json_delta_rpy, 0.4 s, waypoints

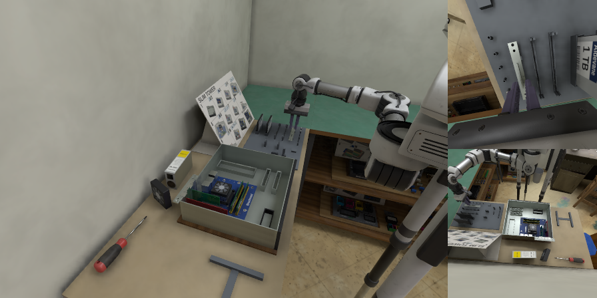R 689 -343 48, 1 0 -100, 93 38 0, 13. Base. Camera 228 666 623, 56 -61 -56, -73 -68 0

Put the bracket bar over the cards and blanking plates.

{"arm": {"position": {"x": -2.5, "y": 1.2, "z": -23.1}}, "base": {"forward": 0.0, "left": 0.1, "turn_left": 0.0}}
